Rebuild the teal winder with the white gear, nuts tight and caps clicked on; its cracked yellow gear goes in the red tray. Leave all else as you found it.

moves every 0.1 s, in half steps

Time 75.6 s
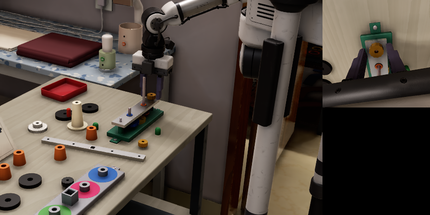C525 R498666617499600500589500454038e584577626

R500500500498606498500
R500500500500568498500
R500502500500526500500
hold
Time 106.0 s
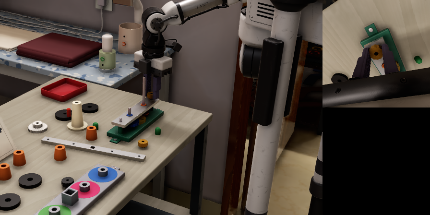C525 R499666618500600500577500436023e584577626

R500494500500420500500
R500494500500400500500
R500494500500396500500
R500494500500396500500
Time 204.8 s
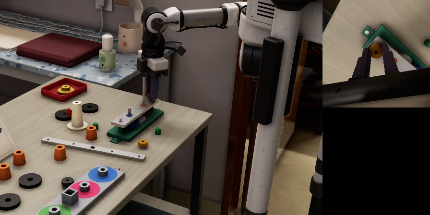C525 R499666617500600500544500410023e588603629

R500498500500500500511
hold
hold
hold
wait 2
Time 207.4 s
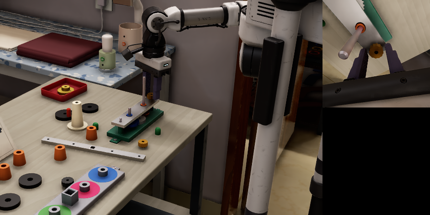C525 R499666617500600500428500570034e589602629

R500500500502392500500e500506500
R500500500500392498500
R500500500500392498500
R500500500502392500500
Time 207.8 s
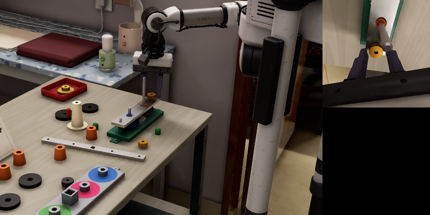C525 R499666617500600500400500499034e588602629

R500500500502392500500
R500500500500394500500e502506500
R500500500500394500500
R500500500500392500500
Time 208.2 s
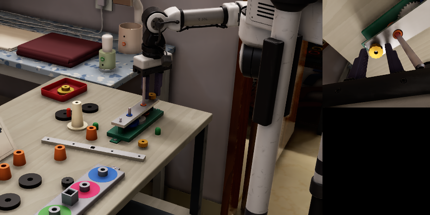C525 R499666617500600500429500430034e589603629

R500500500502414500500
R500500500500456500500
hold
hold
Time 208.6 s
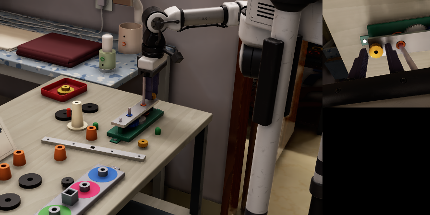C525 R499665617500600500461499408034e589602629

R500500500500502500466
hold
hold
hold
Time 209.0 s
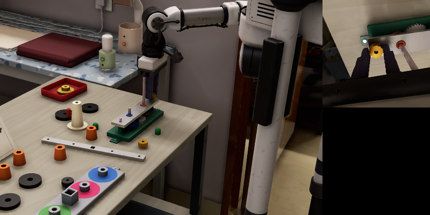C525 R499665618500600500461499408025e589602629

hold
hold
R500500500500524500500
R500500500500568500500
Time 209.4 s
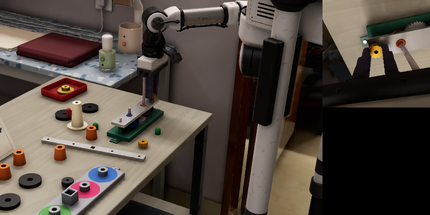C525 R499665618500600500455500411023e589602629

R500500500500602500500
R500500500500614500500e496502500
R500500500498616500500
R500500500498616500500
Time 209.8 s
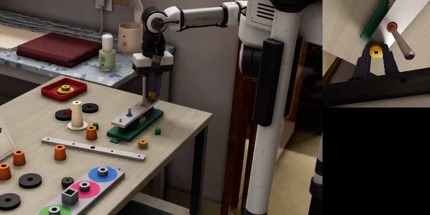C525 R499665618500600500403500477023e589602629

R500500498498616500500
R500500498498616500500e498504500
R500500498498616502500
R500500500498616502500
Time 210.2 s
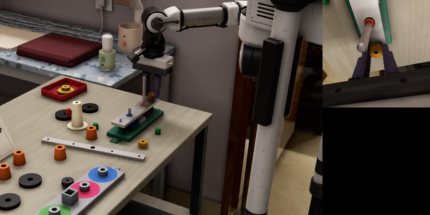C525 R499666618500600500418500557023e588602629

R498500500498616502500
R498500500500616500500e500506502
R498500500500616500500
R498500500500616502500
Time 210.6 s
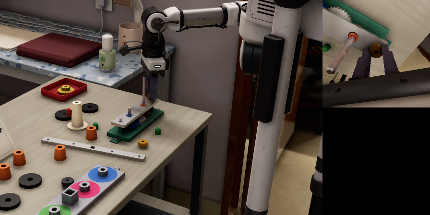C525 R499666617501600500487500599023e588602629

R498500500500616502500
R498500500498616502500
R498500500498616502500
R498500500500616502500
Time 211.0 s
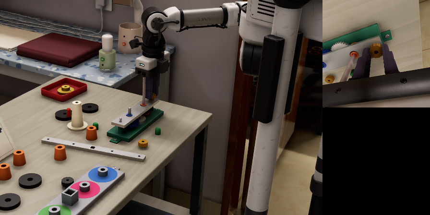C525 R499666617500600500564500577023e588603629

R498500500500616502500
R498500500498618502500
R498500500498616502500
R498500500498616502500
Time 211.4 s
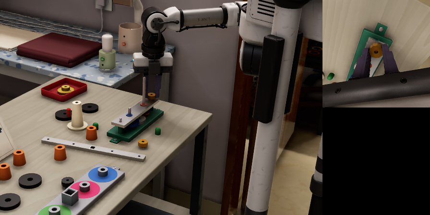C525 R499666617500600500600500504023e588603629

R498500500498616502500
R500500500498616502500
R500500500500616502500
R500500500500616500500
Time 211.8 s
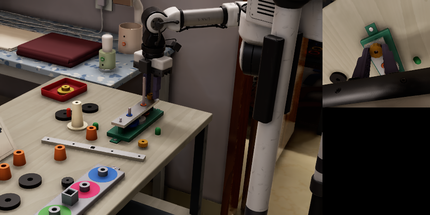C525 R499666617500600500570500428023e588603629

R500500500500592500500
R500500500500548502500
hold
hold
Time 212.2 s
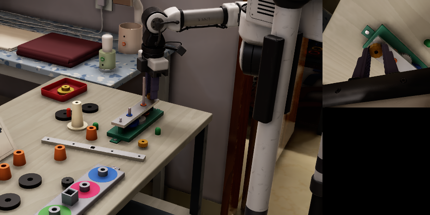C525 R499666617500600500544500410023e589603629

hold
hold
R500500500500500500500
hold
hold
R500500500500500500511
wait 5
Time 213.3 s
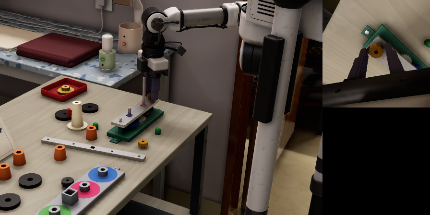C525 R499666617500600500544500410034e589603629

R500500500500476500500
R500500500500436500500
R500500500500404500500
R500500500500394500500
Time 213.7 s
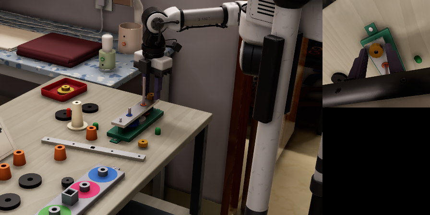C525 R499666617500600500581500442034e589602629

R500500500502392500500
R500500500502392500500e498502500
R500500500502392500500
R500500500500394500500
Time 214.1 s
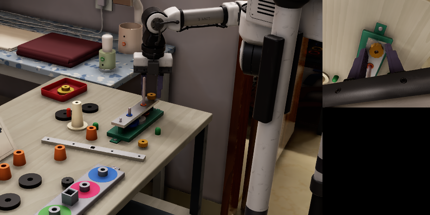C525 R499666617500600500599500515034e589602629

R500500500500394500500
R500500500502392500500
R500500500502392500500e500502500
R500500500502392500500
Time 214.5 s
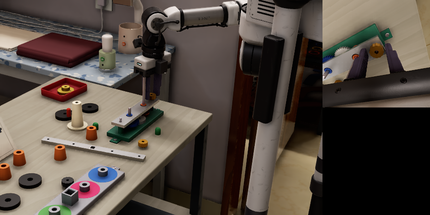C525 R499666617500600500560500580034e588601629

R500500500500392500500
R500500500500392500500
R500500500500392500500
R500500500502392500500
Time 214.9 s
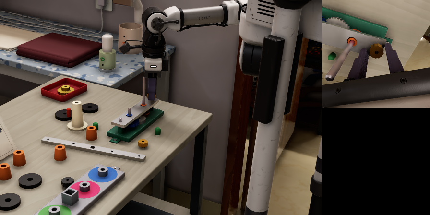C525 R499666617500600500497500600034e589600629

R500500500502394500500e500500500
R500500500502394500500
R500500500500392500500
R500500500500392500500
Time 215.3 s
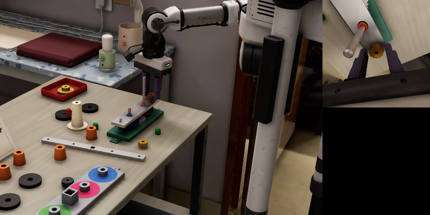C525 R499666617500600500422500562034e589600629

R500500500500392500500e500504500
R500500500502392500500
R500500500502392500500
R500502500502392498500
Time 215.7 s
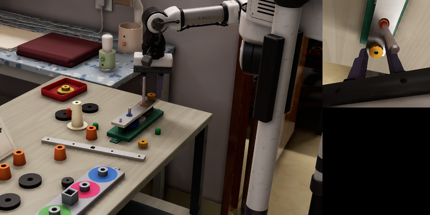C525 R499666617500600500400500499034e589600629

R500500500500394498500e496500500
R500500500500394500500
R500500500500392500500
R500498500502392500500
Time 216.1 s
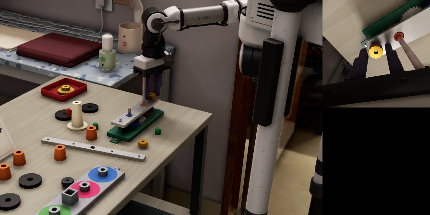C525 R499666617500600500429500430034e588600629

R500500500502416500500
R500500500500456500500
hold
hold
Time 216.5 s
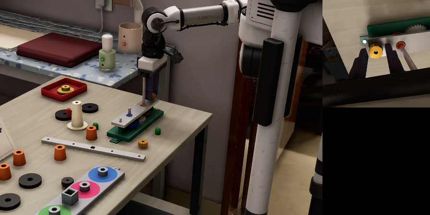C525 R499666617500600500461500408034e588599629

R500500500500502500466
hold
R500500500500500500500
hold
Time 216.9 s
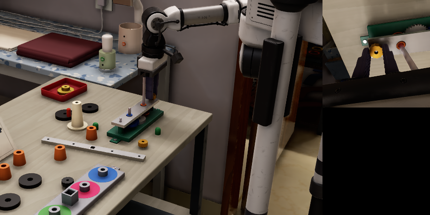C525 R499666618500600500461500408023e588599629

hold
hold
R498500500500524500500
R498500500500564500500
R498500500500596500500e502506502
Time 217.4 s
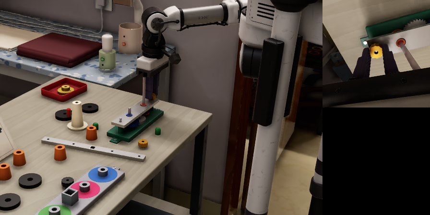C525 R499666617500600500443500418023e588599629

R498500500500608500500
R500500500498610502500
R500500500498612502500
R500500500498614500500
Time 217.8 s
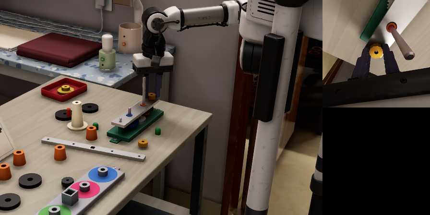C525 R499666617500600500402500479025e589600629

R498500500500614500500
R498500500500612500500
R498500498500610502500
R498500500498612502500e504510500
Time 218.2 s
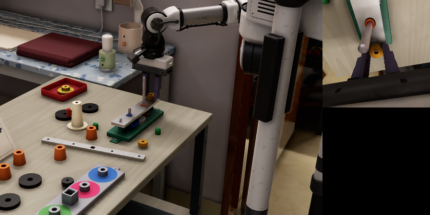C525 R499666617500600500416500555025e588600629

R500500502498612502500
R500500502500612500500
R500500500500608500500
R500500500500610500500
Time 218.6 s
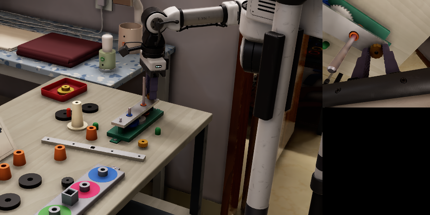C525 R499666617500600500470500595025e588601629

R500500500500612500500
R500500500500600500500
R500500500498578500500
R502500500498566500500
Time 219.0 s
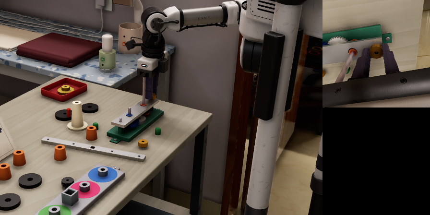C525 R499666618500600500546500589024e588601629

R500500498500562500500
R500500498500548500500
R500500500500524500500
hold
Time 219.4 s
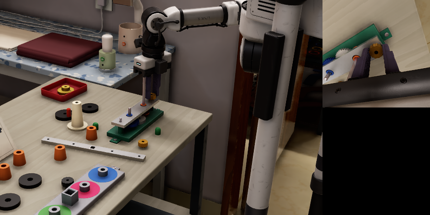C525 R499666618500600500571500570024e588601629

hold
R500500500500500500514
hold
hold
hold
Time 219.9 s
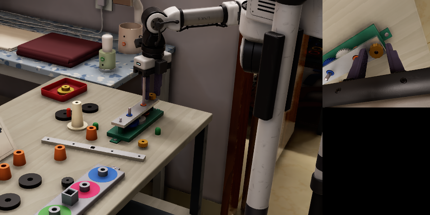C525 R499666618500600500572500570038e588601629

hold
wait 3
R500490500
R500476500
R500456500
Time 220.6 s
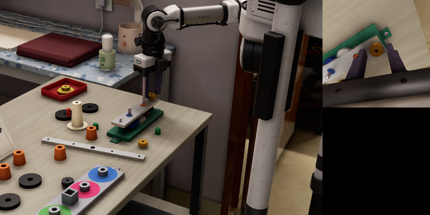C525 R499664617500600500572500570038e588600629

R500438500
R500424500
R500416500
R500424494500498500500
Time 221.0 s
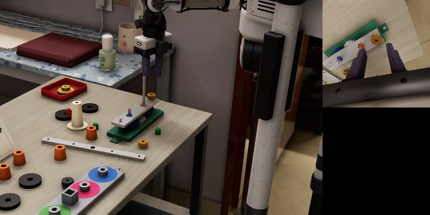C525 R499648617500600500572500570038e589592628

R499438486500492500500
R498460472500484500500
R497478460500478500500
R496492450500474500500
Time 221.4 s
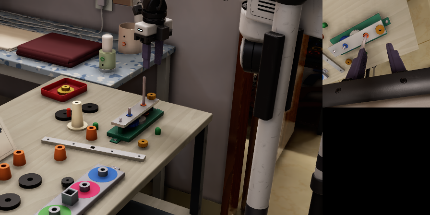C525 R498639612500600500565500576038e587587628

R496498444500470500500
R495500442500468498500e475506508
R495500440500468498500
R495500440500468500500
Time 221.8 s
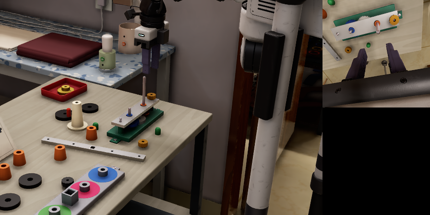C525 R497638602500600500548500588038e582587629

R495502440500466500500
R495510442498468500500
R493524440498468500500
R493544440500468500500
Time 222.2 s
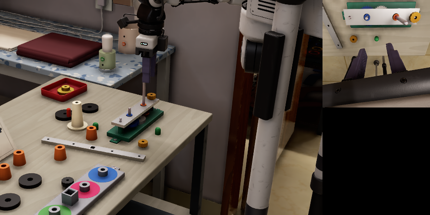C525 R496641588500600500524500597038e575588631

R493562440500468500500
R495578440500468500500
R495584440498468500500
R496580446498470500500e452548504
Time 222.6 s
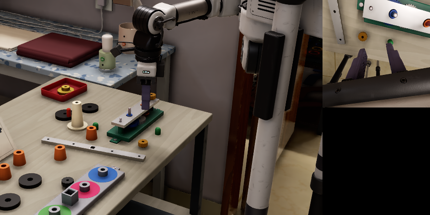C525 R495656575500600500500500600038e565595632

R494570452498474502500
R497552464500480502500
R498532476500480500500
R499516490500452500500
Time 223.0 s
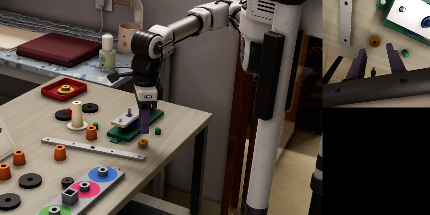C525 R494668567500600500483500599038e557601632

R500506496500420500500
R500500500500402500500
R500498500502396500500e500492502
R500500502502396500500
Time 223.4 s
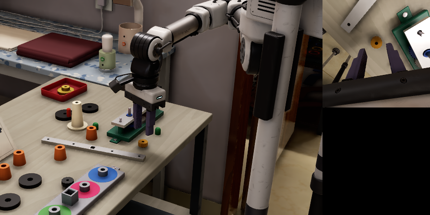C525 R494668567500600500434500575038e556599632

R500500500500396500500
R500498500500396500500
R500500500500396502500
R500500500500396500500
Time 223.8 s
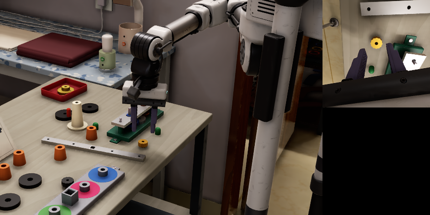C525 R494668567500600500400500501038e556597632

R500500500502396500500
R500500500502396500500
R500502500500402500500
R500508500500438500500
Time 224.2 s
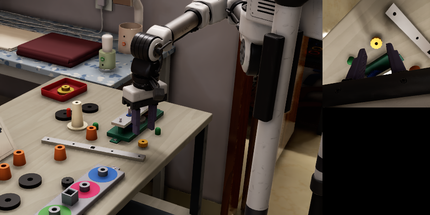C525 R494668567500600500425500434038e555594632

R500516500500476500500
R500520500
R500518500e500520502
R500510500e498514500
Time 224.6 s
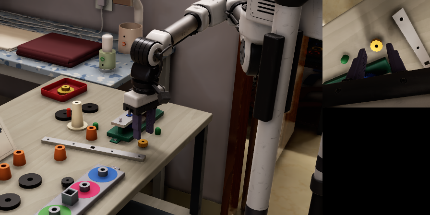C525 R494672567500600500433500426038e555597632

R500504500
hold
hold
R498504500
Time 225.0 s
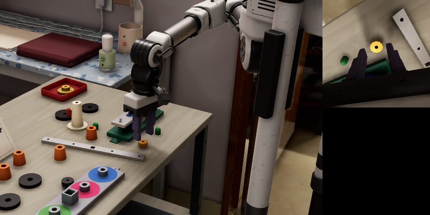C525 R494673567500600500433500426038e555597632

R498508500
R498518500
R500524500
R500524500
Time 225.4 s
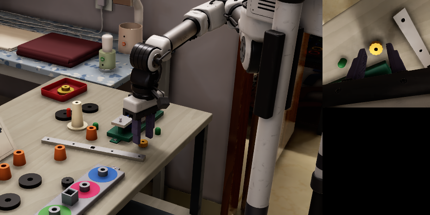C525 R494675567500600500433500426038e554599632

R500518500
R500512500
R500504500
hold
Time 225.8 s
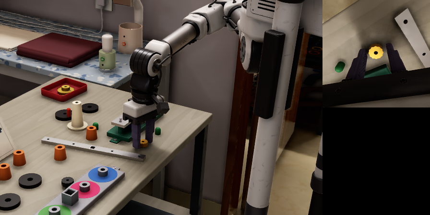C525 R494679567500600500433500426038e554600632

R500500500500500500462
R500500500
hold
hold
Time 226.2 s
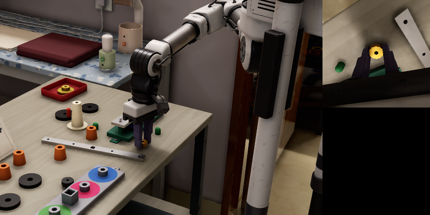C525 R494679567500600500433500426024e554600632

hold
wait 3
R500484500e504500502
R498466502500498500500
R496440504500490500500
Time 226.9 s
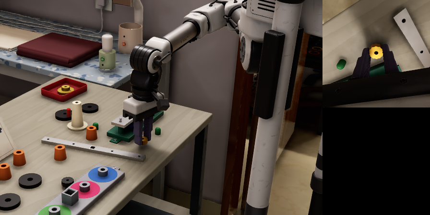C525 R493675567500600500433500426023e554600632

R493420507500482500500
R487422511500472500500
R483440513500466500500
R481468514500462500500e502490498
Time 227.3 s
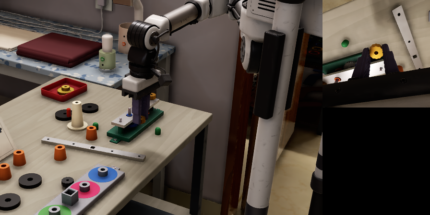C525 R491660569500600499448499415023e556591632

R481486516502460500500e496504498
R481498514502460500500e492506499
R479498514500460500500e494502500
R481502514500460500500e492506499
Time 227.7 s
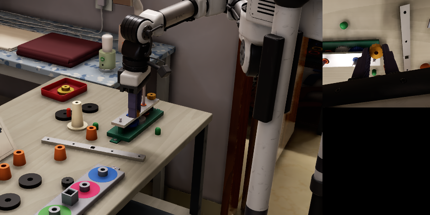C525 R487659572500600500474500403023e555591631

R479500514500460500500
R479500514502460500500
R481500516502460500500
R481500516500460502500
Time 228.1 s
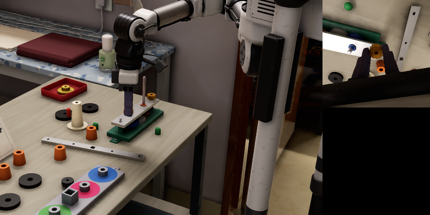C525 R483659575500600500503500400023e553592631

R481500514500462502500
R481500514500462500500
R483504511500464500500
R487514509500474500500
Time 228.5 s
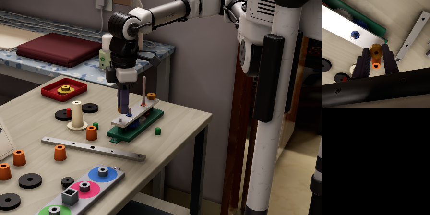C525 R479659578500600500527500404023e552593631

R491520507502482500500
R494516502
R498506500500496500500
hold
